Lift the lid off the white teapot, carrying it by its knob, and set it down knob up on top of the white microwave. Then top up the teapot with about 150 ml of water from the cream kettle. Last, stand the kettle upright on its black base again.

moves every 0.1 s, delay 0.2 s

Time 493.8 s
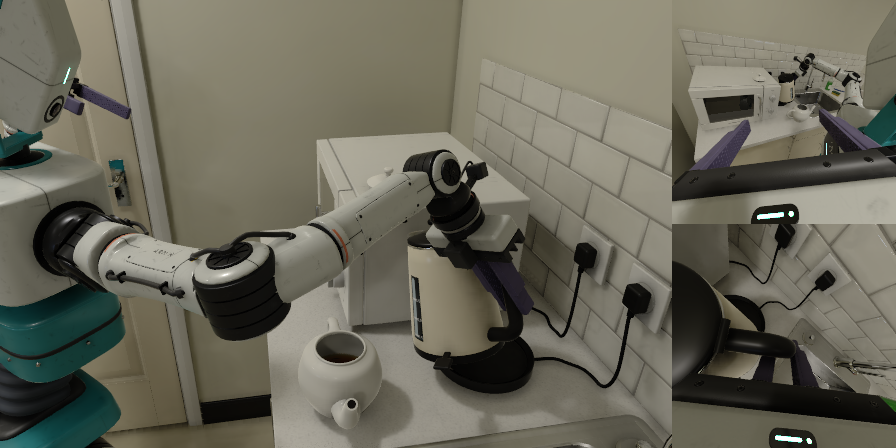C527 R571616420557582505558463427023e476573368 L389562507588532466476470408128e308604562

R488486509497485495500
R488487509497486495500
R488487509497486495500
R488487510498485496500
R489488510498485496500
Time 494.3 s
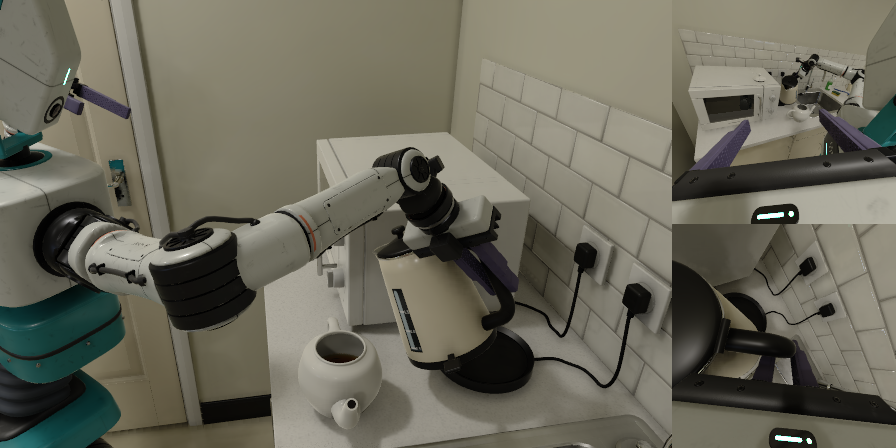C527 R566610424566574514570447452023e468566362 L389562507588532466476470408128e308604562

R489488510498485495500
R489489510498485494500
R488489511499485494500
R488490511499486494500
R489490511499486494500
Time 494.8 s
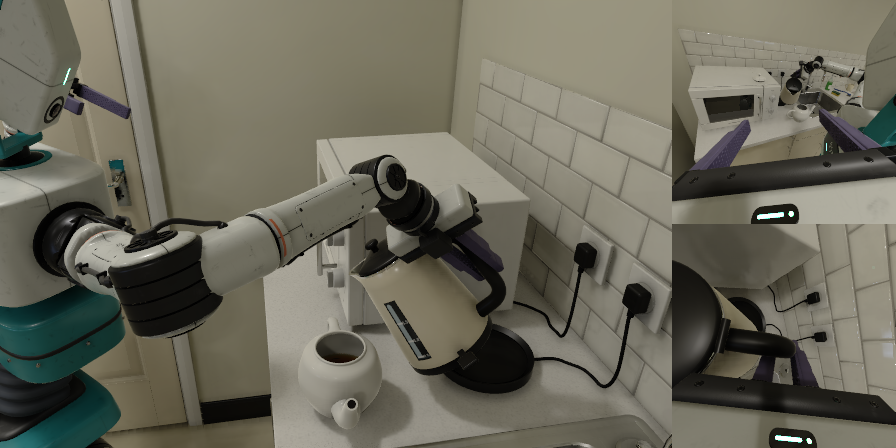C527 R561606430570565529571434478023e461565357 L389562507588532466476470408128e308604562

R489490510499485494500
R489491511501485493500
R489491511501485493500
R489491511501485493500
R489491510501485493500
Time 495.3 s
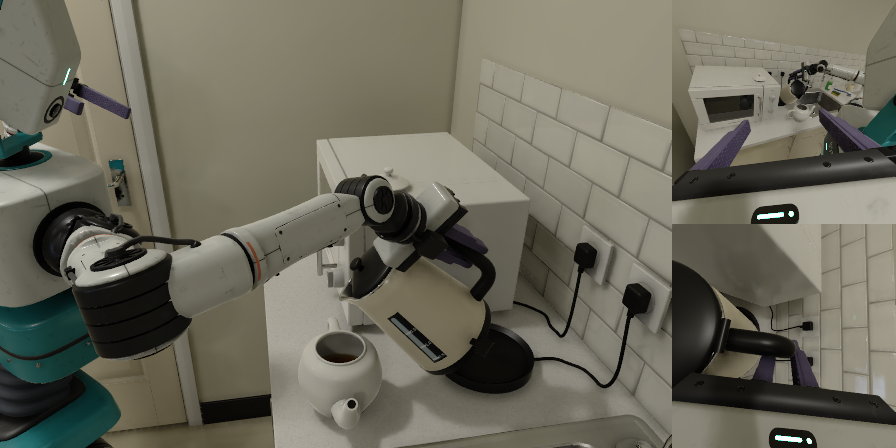C527 R556602436569554548562422499023e454567352 L389562507588532466476470408128e308604562

R490492509502487493500
R492492507502490495500
R494493506501492496500
R495495503500495498500
R496495501499497498500
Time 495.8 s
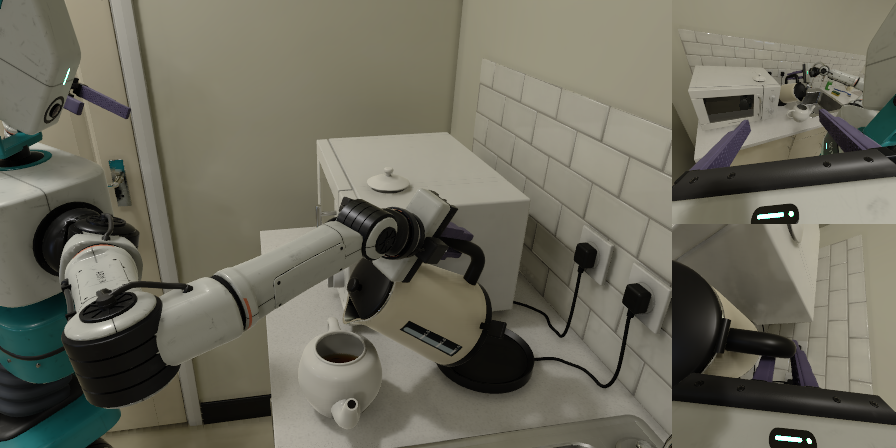C527 R552600441561542567548413511023e452577348 L389562507588532466476470408128e308604562

hold
hold
hold
R498497500500500500500
hold
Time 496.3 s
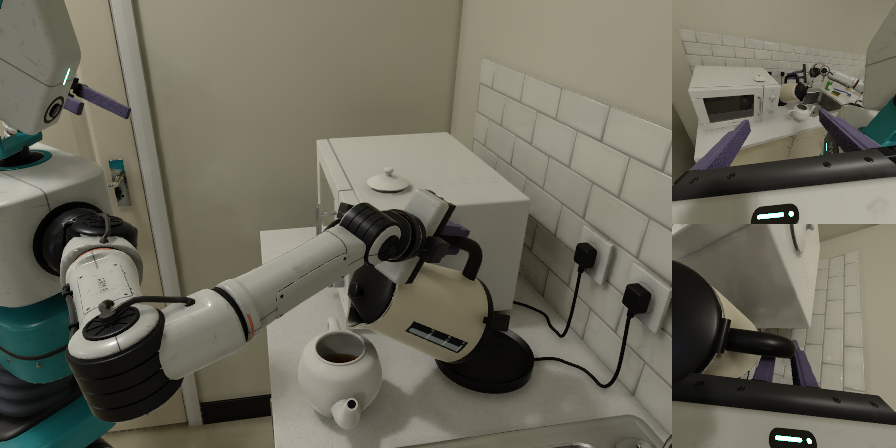C527 R551599442559541570544411514023e453580348 L389562507588532466476470408128e308604562

R497495499500500500500
R496492498500500499500
R494489498501500496500
R492485497502500494500
R489483496503500493500
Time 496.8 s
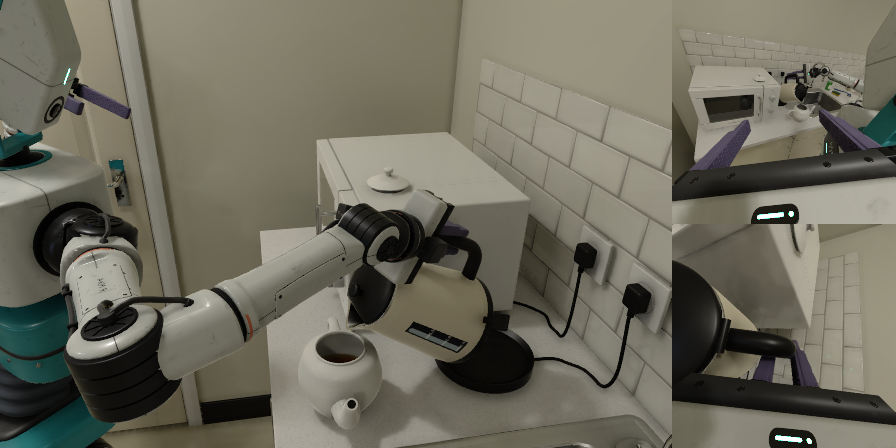C527 R550599442559540570543411514023e452579348 L389562507588532466476470408128e308604562

R488482495503500492500
R488483496503499492500
R490485497502499493500
R491486497502500494500
R490488497502500494500
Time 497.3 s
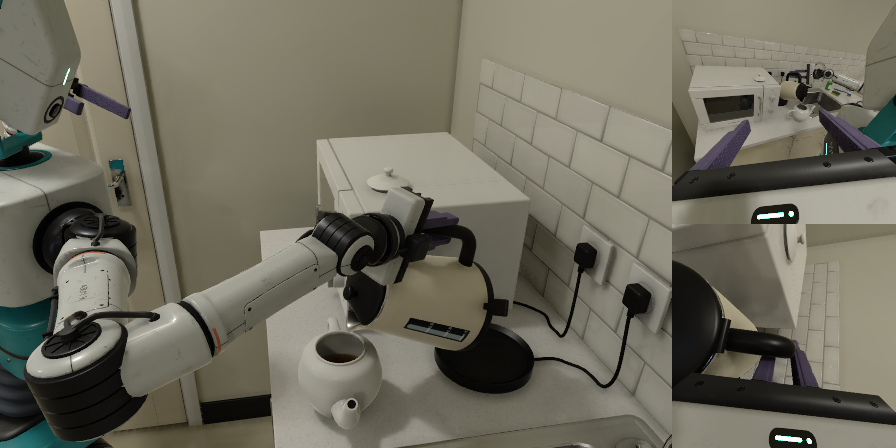C527 R546592440564527572530405510023e445582344 L389562507588532466476470408128e308604562

R491488497502500494500
R493490498502500496500
R495492499502500497500
hold
hold
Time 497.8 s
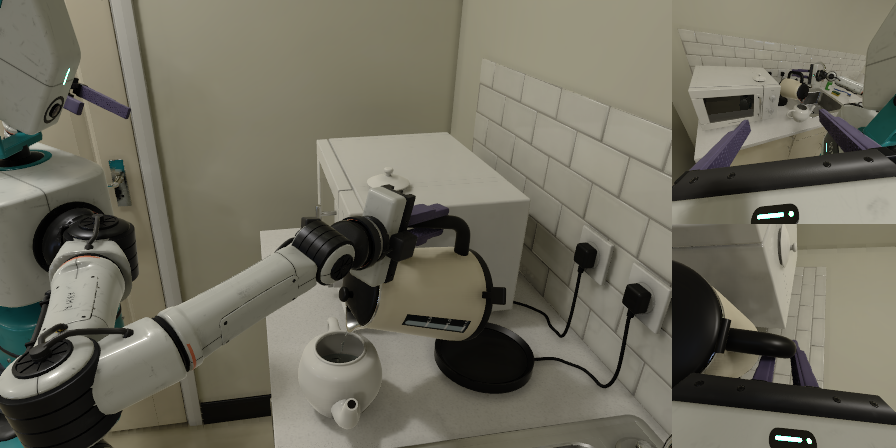C527 R541588439566518573520402506023e439585342 L389562507588532466476470408128e308604562

hold
hold
R499495500501500498500
R498494500
R497493500
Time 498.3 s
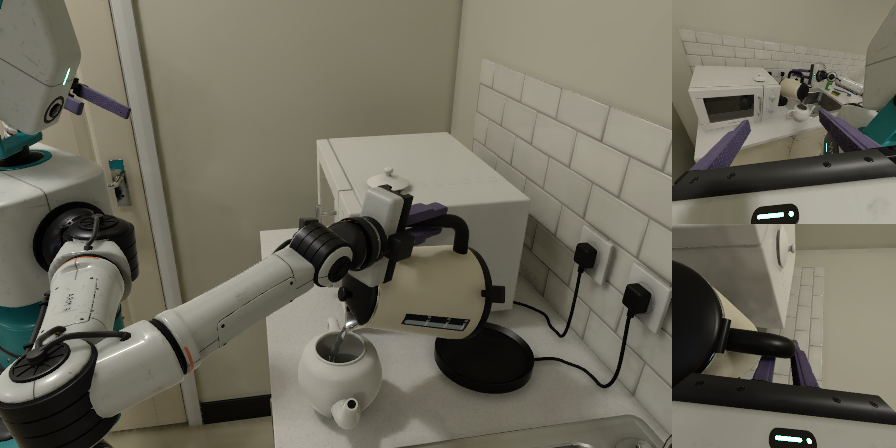C527 R541588439567517573519402506023e439585342 L389562507588532466476470408128e308604562

hold
hold
R499496500
hold
hold
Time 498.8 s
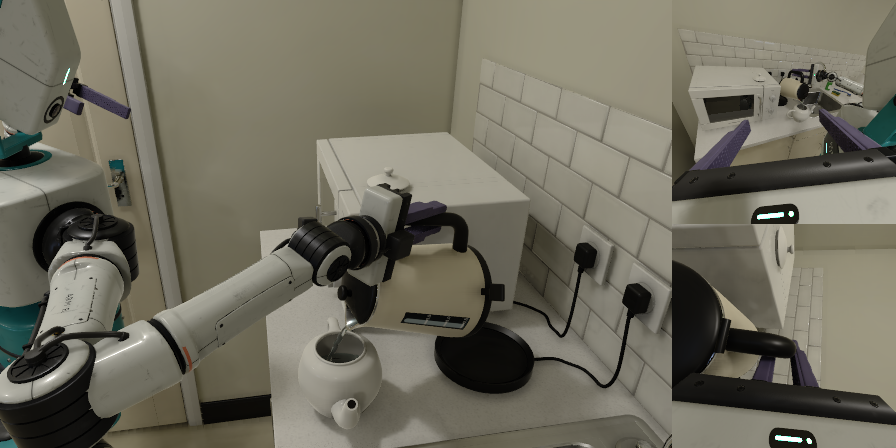C527 R541587439567517573519402506023e439585342 L389562507588532466476470408128e308604562

hold
hold
hold
hold
hold
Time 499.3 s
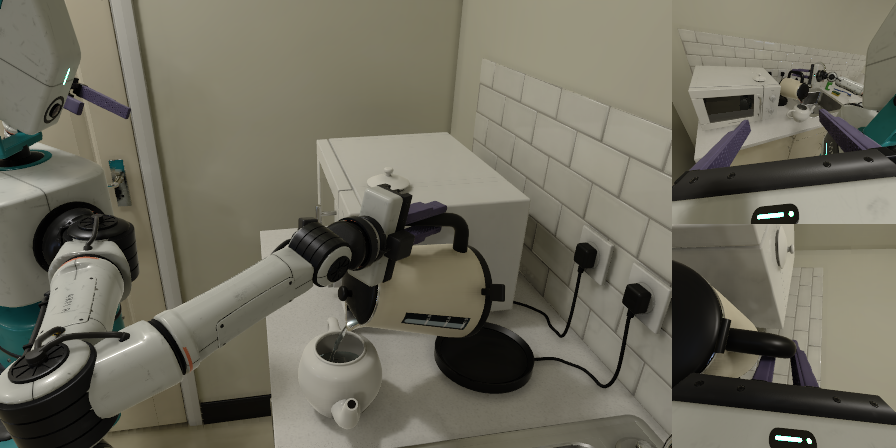C527 R541587439567517573519402505023e439585342 L389562507588532466476470408128e308604562

hold
hold
hold
hold
hold
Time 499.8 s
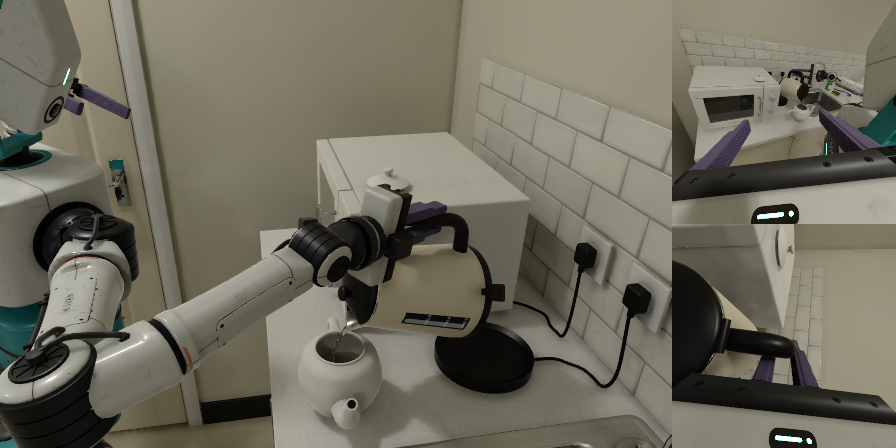C527 R541587439567517573519402506023e439585342 L389562507588532466476470408128e308604562

hold
hold
hold
hold
hold
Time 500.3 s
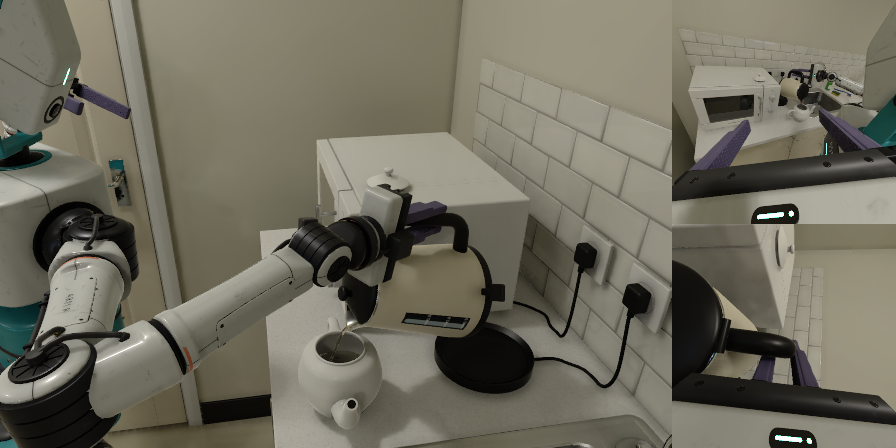C527 R541587439567517573519402506023e439585342 L389562507588532466476470408128e308604562

hold
R497494500501500498500
R496493499501500497500
R495492498501500497500
R494492498501500496500
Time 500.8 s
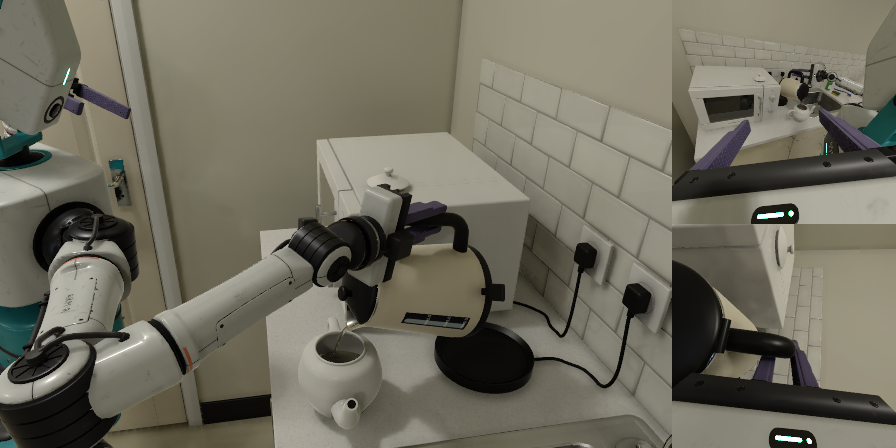C527 R541587439567516573518402505023e438585342 L389562507588532466476470408128e308604562

R495493499
R496494499501500497500
hold
hold
R498495500501500499500
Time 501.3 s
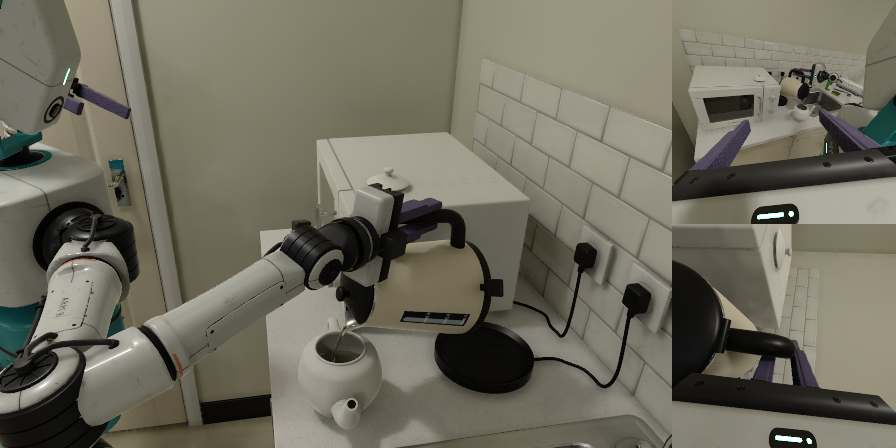C527 R539585438567513573514401505023e436587341 L389562507588532466476470408128e308604562

hold
R499496500
hold
hold
hold
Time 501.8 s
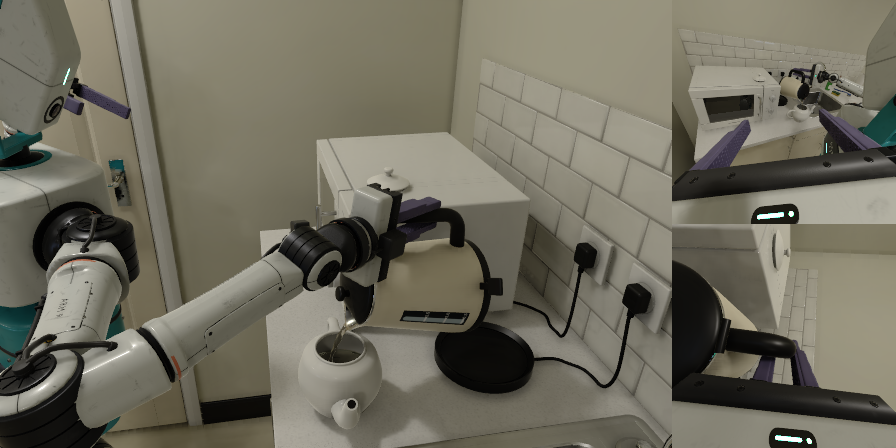C527 R539585438567512573514401504023e436587341 L389562507588532466476470408128e308604562

hold
hold
hold
hold
hold
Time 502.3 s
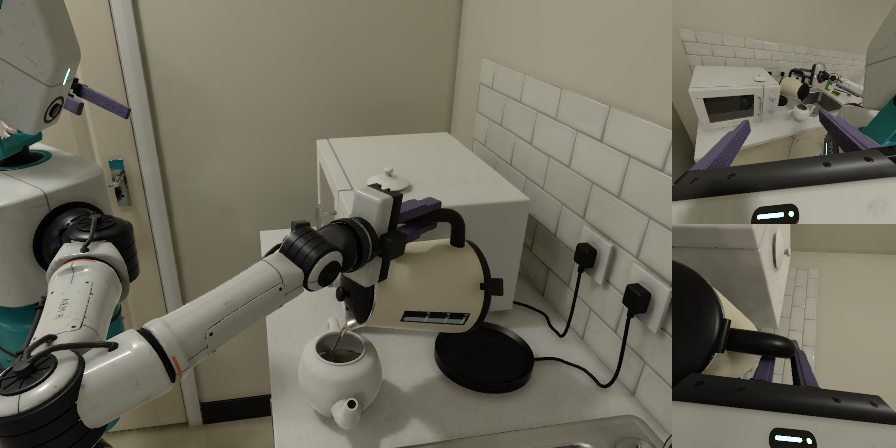C527 R539585438567512573514401504023e436587341 L389562507588532466476470408128e308604562

hold
hold
hold
hold
R501498501500500500500
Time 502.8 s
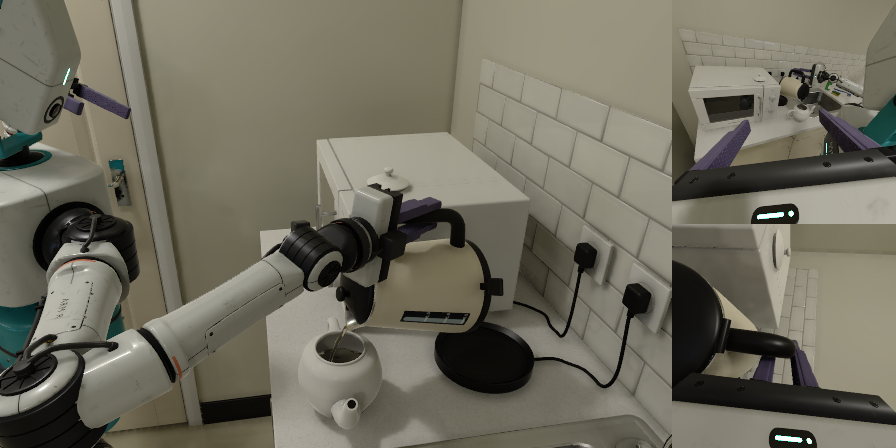C527 R539585438567512573514401504023e436587341 L389562507588532466476470408128e308604562

R504501502499500502500
R508505504498500505500
R512509505498500508500
R514513505497500510500
R515516505497501511500
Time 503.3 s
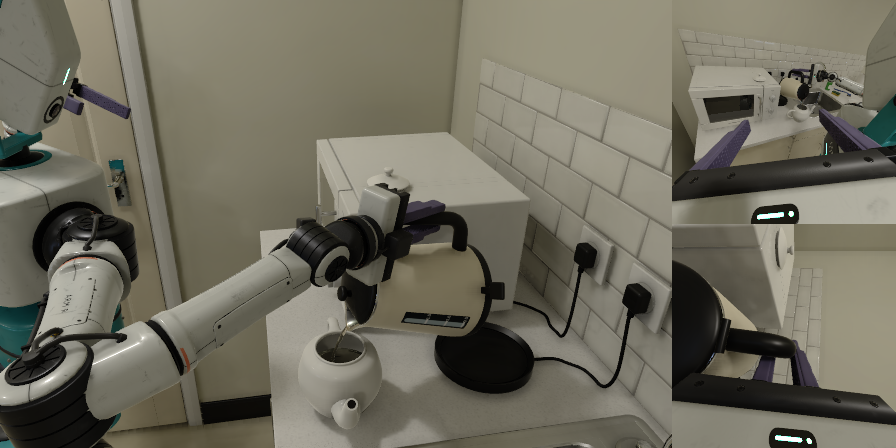C527 R542588439566520573521403507023e441583343 L389562507588532466476470408128e308604562

R515517505497501511500
R513516504496501511500
R511512500497504510500
R509508496498508509500
R507503493498512509500
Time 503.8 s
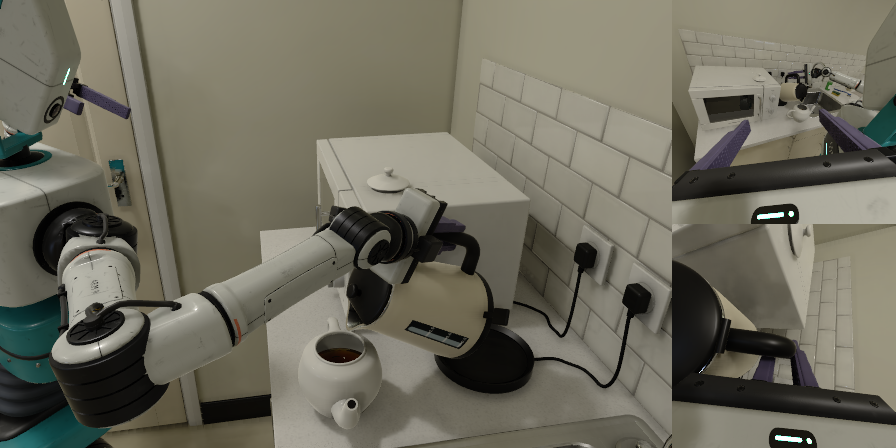C527 R550598442560538570541410514023e451579347 L389562507588532466476470408128e308604562

R507501490498514509500
R507500490499515509500
R507500489500516509500
R507500489501516509500e507488509
R506500489501515510500
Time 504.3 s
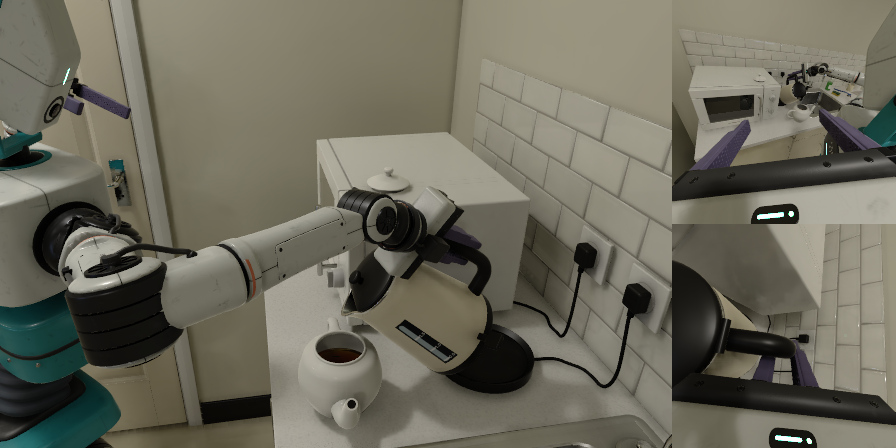C527 R555603438566552554559419506023e454567352 L389562507588532466476470408128e308604562

R507501489502516510500
R507502489502516509500
R506502490503515509500
R506502490504515511500
R506503490504515511500
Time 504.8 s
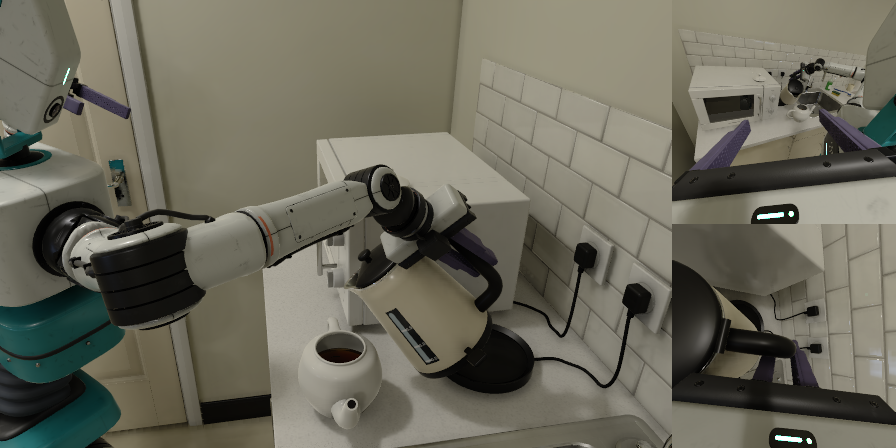C527 R561606431571564531570431482023e460561358 L389562507588532466476470408128e308604562

R506503490504516509500
R506504491505516509500
R506504491506515509500
R506505491507515509500
R506505491507515509500
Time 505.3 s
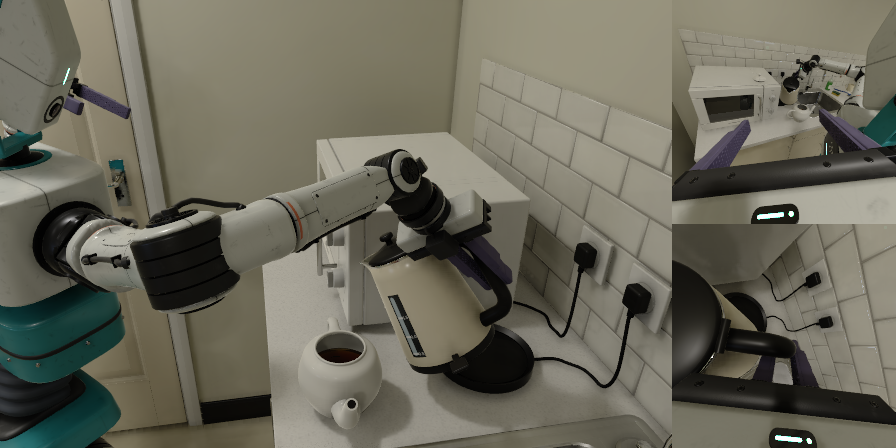C527 R565610426567573516572444459023e466562363 L389562507588532466476470408128e308604562

R506505492508515510500
R506506493509516509500
R506507494509516508500e513514508
R505507494509515507500e513515508
R505507495510515507500
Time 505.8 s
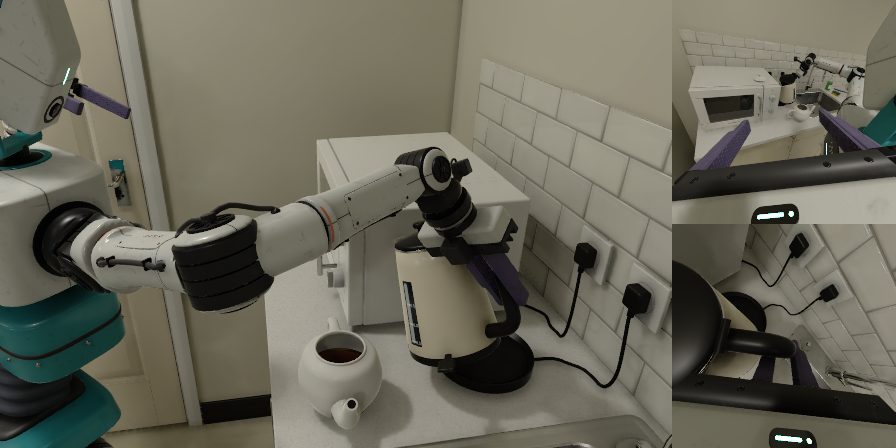C527 R571616420558582505561461430023e475567369 L389562507588532466476470408128e308604562

R505508496510515506500
R505509497511515506500
R506509498511515505500
R505509499511515505500
R504510500512514504500
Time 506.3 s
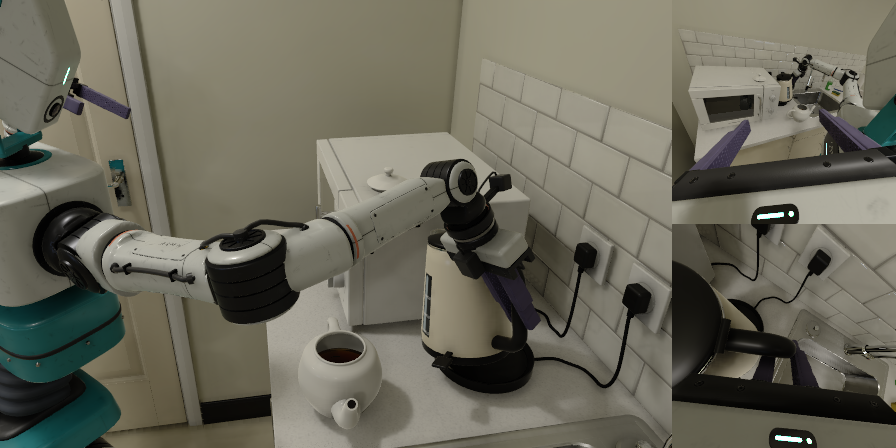C527 R574623417551586501542476412023e479573373 L389562507588532466476470408128e308604562

R503508502511512503500
R502505503510509502500
R501502503508506501500
R501499503507504501500
hold
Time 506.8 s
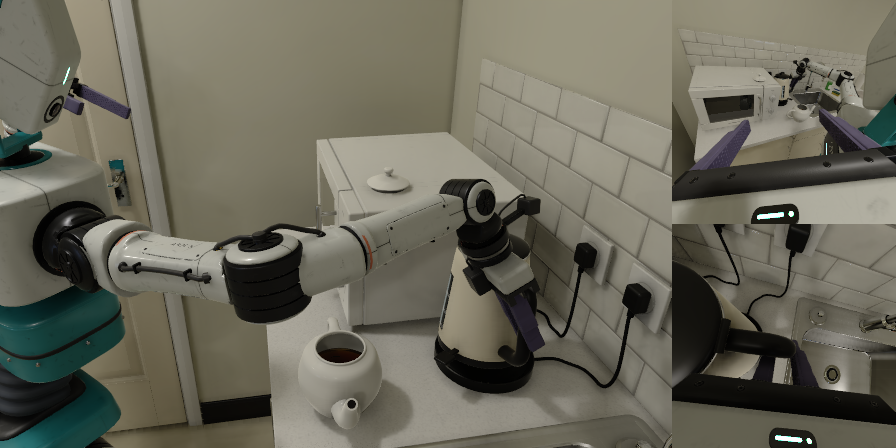C527 R577631416547588500519490402023e482575376 L389562507588532466476470408128e308604562

hold
R499494503505500500500
R499494503506500500500
R499495502506500500500
hold
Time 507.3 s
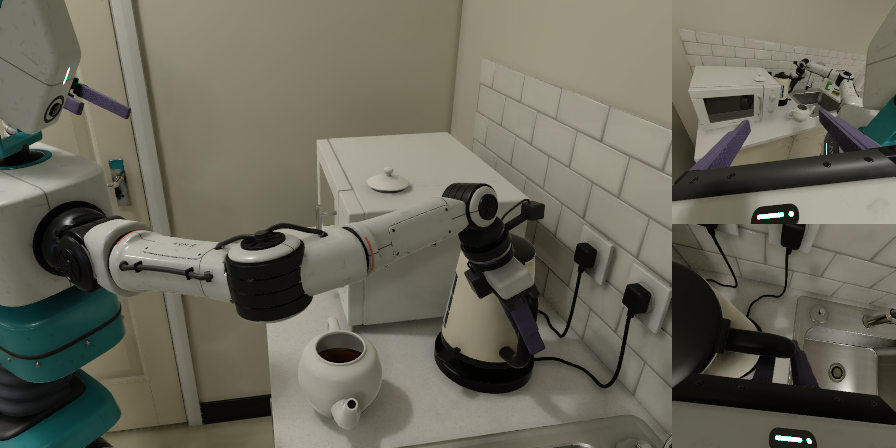C527 R578632416546589500515492402023e482575377 L389562507588532466476470408128e308604562

hold
hold
R499494502505500500500
R499496502
R500499503
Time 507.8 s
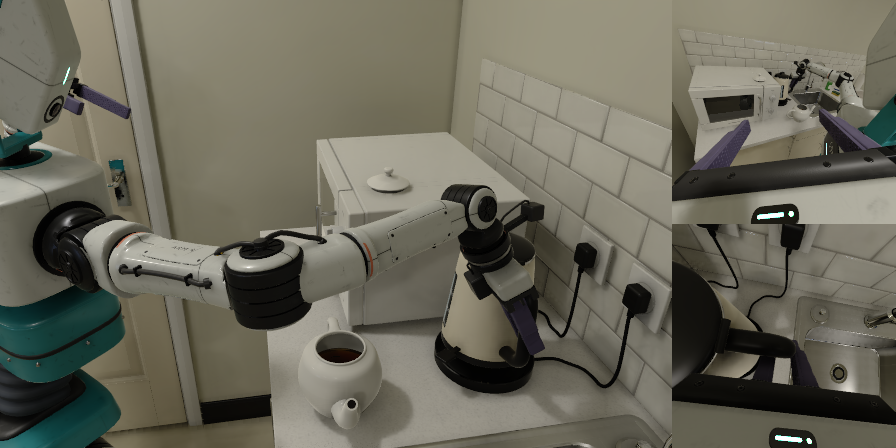C527 R578632416547588501516493401023e482577376 L389562507588532466476470408128e308604562

R500502503505500501500
R500506503506500501500
R500509502
R500508503e503503501
R500505504e503501502
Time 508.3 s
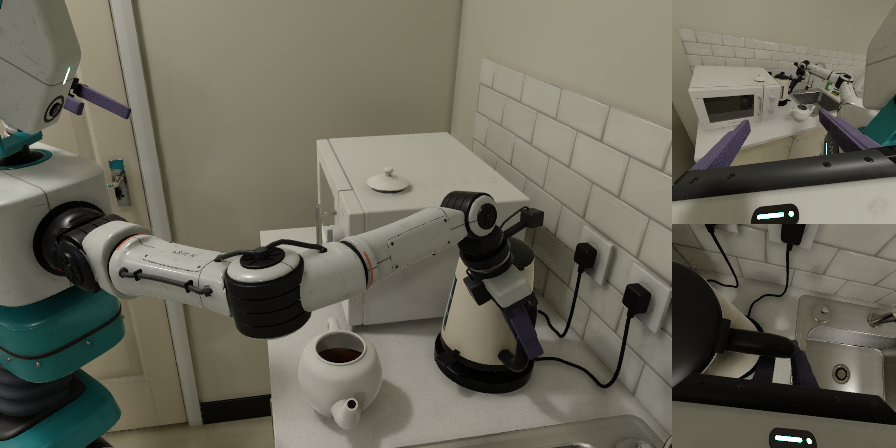C527 R578635416547588503515495401023e482580375 L389562507588532466476470408128e308604562

R500501503e503503501
R500499502e503504501
Re502503502
hold
hold
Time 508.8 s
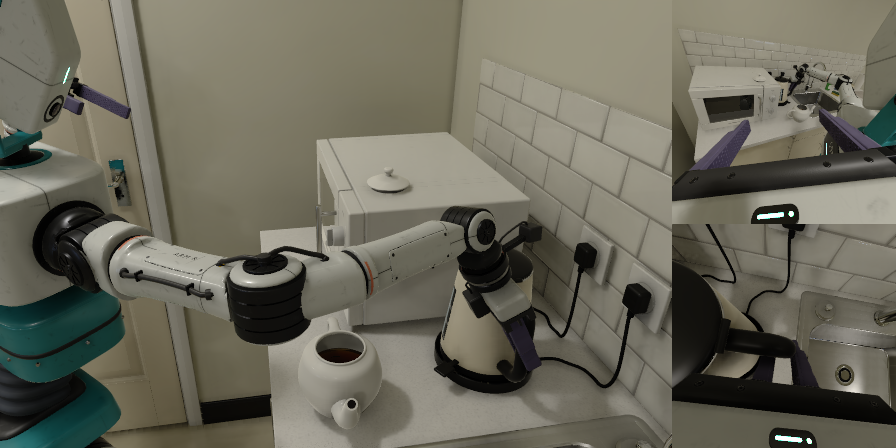C527 R578640417547588503516495401023e482581375 L389562507588532466476470408128e308604562

hold
hold
hold
R500499503499500500529
hold
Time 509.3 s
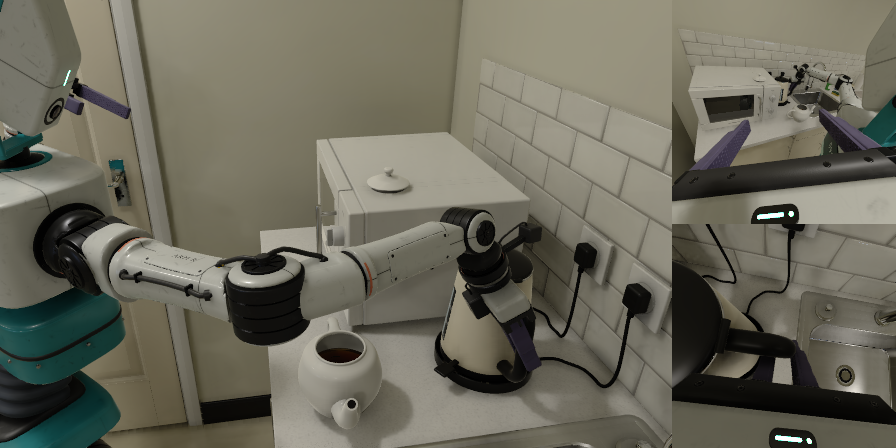C527 R578640416547588503516496401023e482581374 L389562507588532466476470408128e308604563

hold
R500501499502500501500
R499501499
hold
R499501500
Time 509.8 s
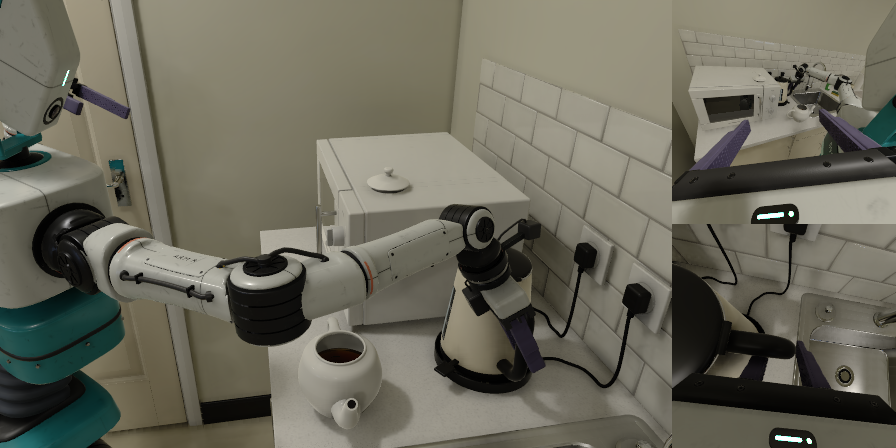C527 R578640417547588503515495401052e483582375 L389562507588532466476470408128e308604563

R497495500e497493498
R493488499
R487476499
R482466498
R476461495
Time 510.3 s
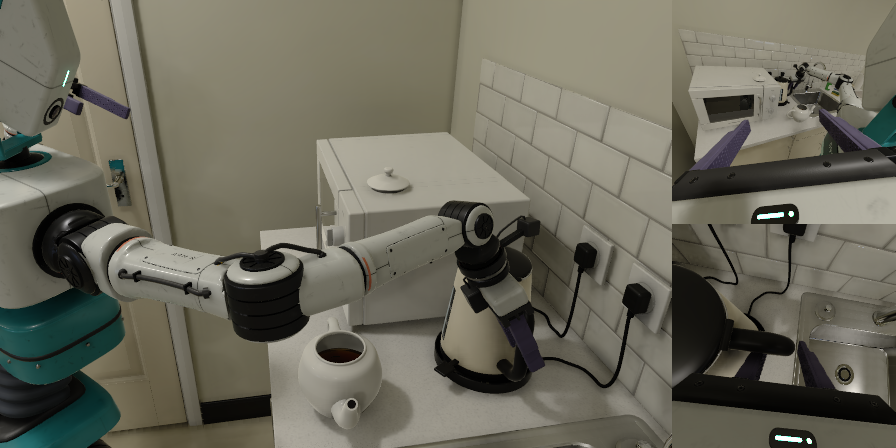C527 R577637417547588503515495401052e482580374 L389562507588532466476470408128e308604563

R471461492
R467467485
R464474479
R464481477
R467486478
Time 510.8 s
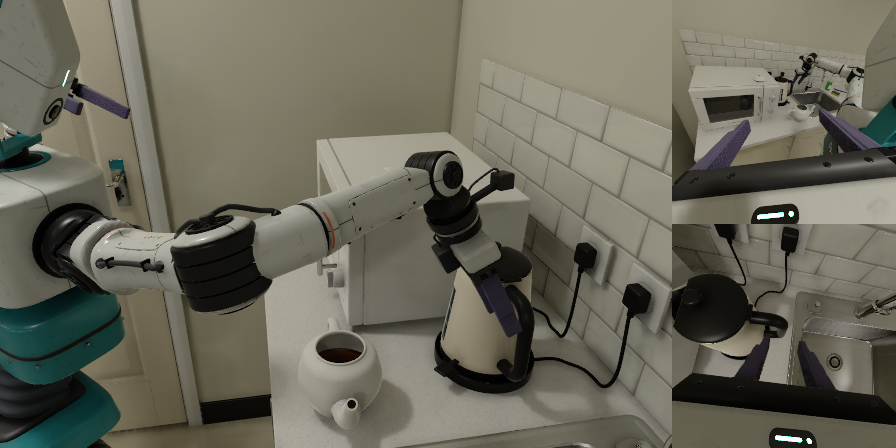C527 R561616412547588503515495401052e467562364 L389562507588532466476470408128e308604563

R476491483
R485495490
R493498496
hold
hold
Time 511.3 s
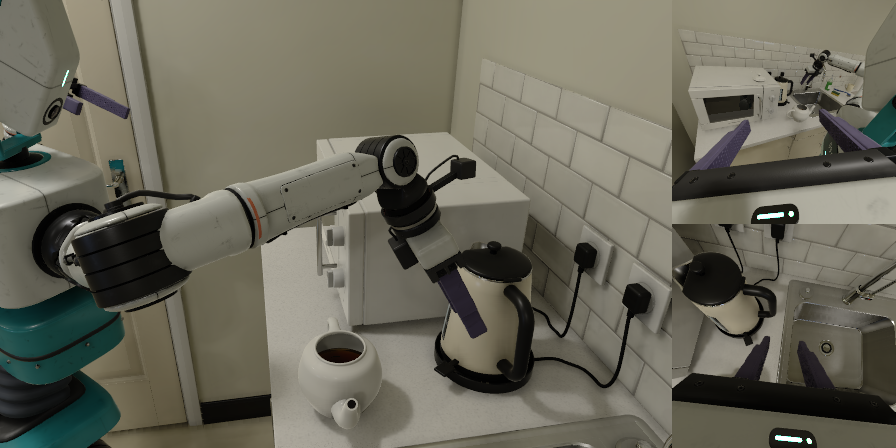C527 R547610403547588503515495401052e455557357 L389562507588532466476470408128e308604563

hold
hold
hold
R502501500
R502502500
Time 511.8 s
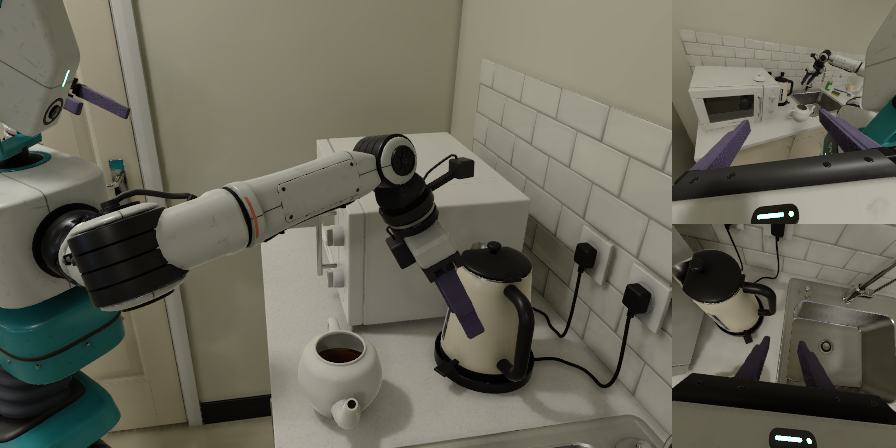C527 R547610403547588503515495401052e455557357 L389562507588532466476470408128e308604563

hold
hold
hold
hold
hold
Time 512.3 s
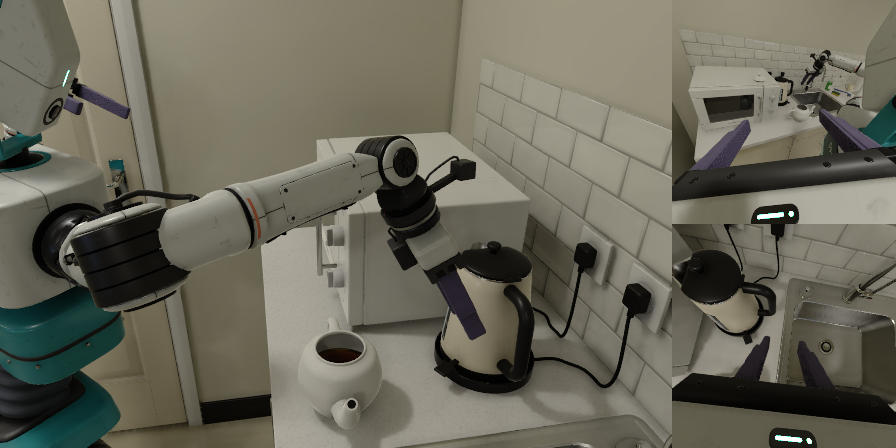C527 R547611403547588503515495401052e455557357 L389562507588532466476470408128e308604563

hold
hold
hold
hold
hold
